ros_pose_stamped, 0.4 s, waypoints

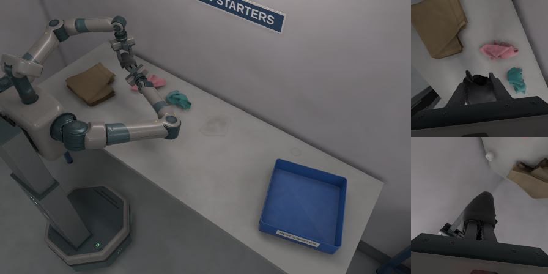R 677 81 319, 38 93 0, -81 33 -49, 11. L 684 96 300, 0 -1 -100, 92 -38 0, 56. Base. Camera -326 -1199 1565, 51 36 -78, 59 -81 2
right_pose: {position: {x: 0.6765, y: 0.0809, z: 0.3191}, orientation: {x: -0.531, y: 0.468, z: 0.233, w: 0.667}}
right_gripper: {position: 0.0108}
left_pose: {position: {x: 0.6835, y: 0.0957, z: 0.3001}, orientation: {x: 0.832, y: 0.555, z: -0.003, w: 0.001}}
left_gripper: {position: 0.0556}
base: {forward: 0.0000, left: 0.0000, turn_left: 0.000}

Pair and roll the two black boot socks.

right_pose: {position: {x: 0.6717, y: 0.0687, z: 0.3192}, orientation: {x: -0.531, y: 0.468, z: 0.232, w: 0.667}}
right_gripper: {position: 0.0132}
left_pose: {position: {x: 0.6835, y: 0.0965, z: 0.2998}, orientation: {x: 0.832, y: 0.555, z: -0.003, w: 0.000}}
left_gripper: {position: 0.0532}
base: {forward: 0.0000, left: -0.0001, turn_left: 0.000}
